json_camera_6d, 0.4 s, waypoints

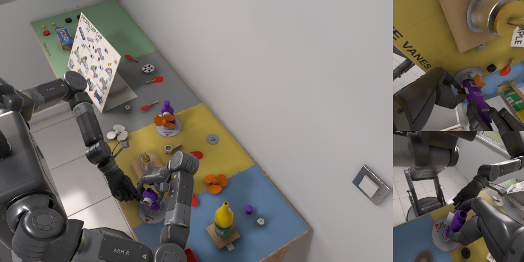R -162 232 1202, -12 80 59, -91 -32 25, 42, tips 17 16 124, 23 74 125, 6 73 124, -10 43 56, -22 42 51. L -212 246 1242, 73 56 -39, 8 -64 -77, 2, tips 15 -34 124, 16 -56 126, 7 -45 63, -10 -42 56, -22 -42 51. Base. Camera 1168, 0 -64 -77
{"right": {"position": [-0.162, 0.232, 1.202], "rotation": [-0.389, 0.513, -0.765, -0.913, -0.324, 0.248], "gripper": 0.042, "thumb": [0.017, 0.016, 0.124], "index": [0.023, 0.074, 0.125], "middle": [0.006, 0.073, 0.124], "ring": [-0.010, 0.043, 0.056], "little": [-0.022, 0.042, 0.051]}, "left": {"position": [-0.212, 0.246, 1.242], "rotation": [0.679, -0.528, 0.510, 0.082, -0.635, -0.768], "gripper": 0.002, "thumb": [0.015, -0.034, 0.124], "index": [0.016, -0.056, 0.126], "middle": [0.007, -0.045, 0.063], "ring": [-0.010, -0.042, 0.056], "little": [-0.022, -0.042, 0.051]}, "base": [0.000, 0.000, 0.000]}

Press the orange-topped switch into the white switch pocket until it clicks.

{"right": {"position": [-0.163, 0.232, 1.201], "rotation": [-0.391, 0.511, -0.765, -0.913, -0.318, 0.254], "gripper": 0.040, "thumb": [0.017, 0.015, 0.125], "index": [0.023, 0.075, 0.125], "middle": [0.006, 0.073, 0.124], "ring": [-0.010, 0.043, 0.055], "little": [-0.021, 0.041, 0.051]}, "left": {"position": [-0.213, 0.246, 1.244], "rotation": [0.680, -0.525, 0.512, 0.085, -0.637, -0.766], "gripper": 0.005, "thumb": [0.015, -0.032, 0.125], "index": [0.015, -0.058, 0.126], "middle": [0.007, -0.045, 0.063], "ring": [-0.010, -0.041, 0.056], "little": [-0.021, -0.042, 0.051]}, "base": [0.000, 0.000, 0.000]}
